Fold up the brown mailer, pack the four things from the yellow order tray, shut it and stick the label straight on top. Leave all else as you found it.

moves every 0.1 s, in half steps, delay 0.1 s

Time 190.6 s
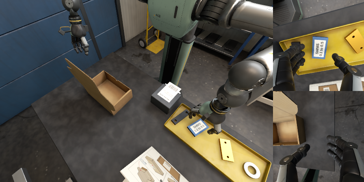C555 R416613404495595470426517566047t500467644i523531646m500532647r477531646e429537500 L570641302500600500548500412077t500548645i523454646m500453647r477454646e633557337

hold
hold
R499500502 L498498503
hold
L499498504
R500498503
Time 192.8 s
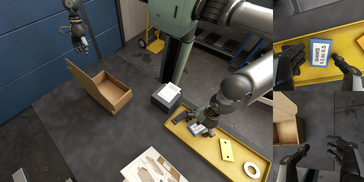C555 R416613404495595469426517566047t500467644i523531646m500532647r477531646e429537499 L569653301499600501547501412074t500547645i523455646m500455646r477455646e631560336

Lt500495500i500505500r500505500
Lt500495500i500505500m500505500r500505500
Lt500495500i500505501m500505501r500505501
Lt500495500i500505501m500505501r500505501
Lt500495500i500505500m500505500r500505500
Lt500495500i500505500m500505500r500505500
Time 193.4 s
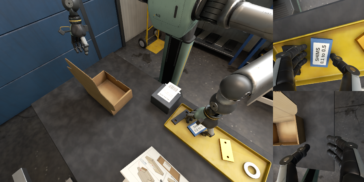C555 R416613404495595469426517566047t500467644i523531646m500532647r477531646e429537499 L569653302499600501547501412063t500541645i523460647m500460647r477460647e631560336

Lt500495500i500505500m500505500r500505500
Lt500495500i500505500m500505500r500505500
Lt500495500m500505500r500505500
Lt500495500i500505500m500505500r500505500
Lt500495500i500505500m500505500r500505500
Lt500499500m500505500r500505500
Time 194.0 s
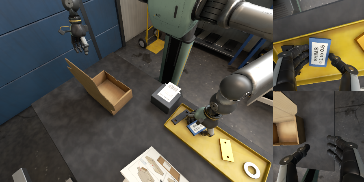C555 R416613404495595469426517566047t500467644i523531646m500532647r477531646e429537499 L569653301499600500547501412053t500537645i523466646m500466646r477466647e631560336

Li500500501m500505500r500499500
Lt500492499i500503500m500503500r500503500
Lt500484497i500506499m500506499r500507499
Lt500478494i500510498m500509498r500510498
L504506501t500480495m500510498r500511498
L504500501t500480495i500512498m500512498r500512498
L504496501
L502490501
L500482503e493484500
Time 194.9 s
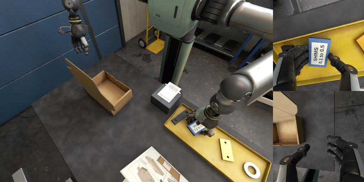C555 R416613404495595470426517566047t500467644i523531646m500532647r477531646e429537499 L569653301499600500547501412049t500534645i523467646m500467646r477467646e631560336

L500472503e493486500
L500468503e497490500
L500480503
hold
L502496501
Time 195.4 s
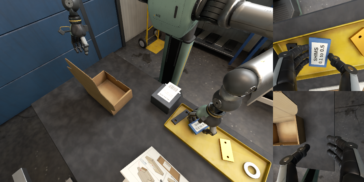C555 R416613404495595469426517566047t500467644i523531646m500532647r477531646e429537500 L569648301499600500547500412049t500534645i523467646m500467646r477467646e632557336

hold
L500490503
L501458506491500506500
L501422506483500512500
L494408508484498515500e543496525
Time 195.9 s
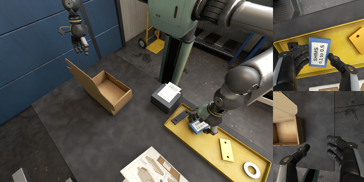C555 R416613404495595470426517566047t500467644i523531646m500532647r477531646e429537500 L569646301499600499547500412049t500534645i523467646m500467646r477467646e634558338

L476416512485496514500e516476515
L445432519490494510500e481458498
L412462526498490503500e436438479
L390486532504486498500e399428468
L379498536508484496500e377434467
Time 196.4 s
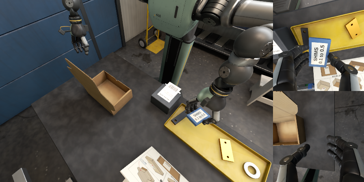C555 R416613404495595469426517566047t500467644i523531646m500532647r477531646e429537499 L558625305488598486552494415049t500534645i523467646m500467646r477467646e635550340

L377502540508484496500e368448472
L378502538508484496500e366462481
L381502538508484496500e364476490
L381504538508484496500e366486498
L378504538508484496500e362494506
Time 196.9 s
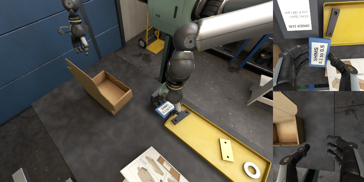C555 R416613404495595470426517566047t500467644i523531646m500532647r477531646e429537500 L525626315495600492564497424049t500534645i523467646m500467646r477467646e599537334

L377502537508486499500e365502516
L381502540507486498500e372508526
L385502548507488498500e373512534
L392500559504492498500e387510542
L398498568e398498555
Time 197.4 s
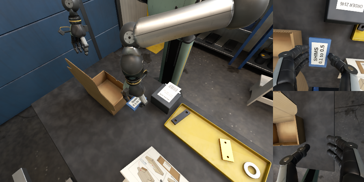C555 R415613404495595469426517566047t500467644i523531646m500532647r477531646e429537500 L491627326500600499574499433049t500534645i523467646m500467646r477467646e563537340

L402498576e403500562
L405496579e409510564
L404500580500500503500e407520570
L406506577e408526578
L413518572
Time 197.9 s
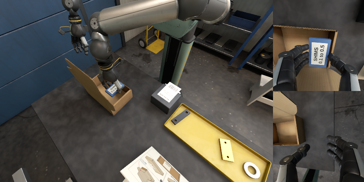C555 R415613404495595469426517566047t500467644i523531646m500532647r477531646e429537500 L463628347501600500575500434049t500534645i523467646m500467646r477467646e537539357

L429544557
L448572538
L471592521
L492590504
L503570500
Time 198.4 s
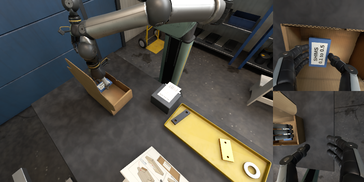C555 R415613404495595469426517566047t500467644i523531646m500532647r477531646e429537500 L445640361501600500575500434049t500534645i523467646m500467646r477467646e519553373

L506542499
L506516499
hold
hold
hold
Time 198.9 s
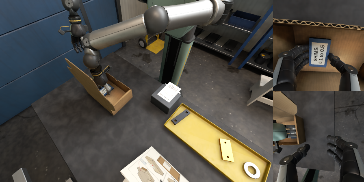C555 R415613404495595469426517566047t500467644i523531646m500532647r477531646e429537500 L445653361500600500575500434049t500534645i523467646m500467646r477467646e518560373

L504498501t500488498i500507499m500507499r500507499
R503498500 L504496501t500498500i500501500m500501500r500501500
L504492501t500501500i500499500m500499500r500499500
L507478500
L513430500i500499500m500499500r500499500
L523388493t500500499i500499500m500499500r500499500
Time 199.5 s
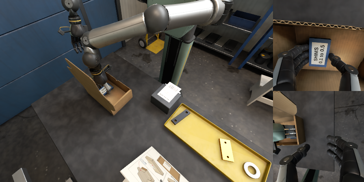C555 R415613404495595469426517566047t500467644i523531646m500532647r477531646e429537500 L445652361500600500575500434053t500537645i523466646m500466646r477466646e518559372

L551388473t500503500i500496500m500496500r500496500
L581422453t500507500i500493500m500493500r500493500
L600456431
L610482415t500505500
L615496409e596482427
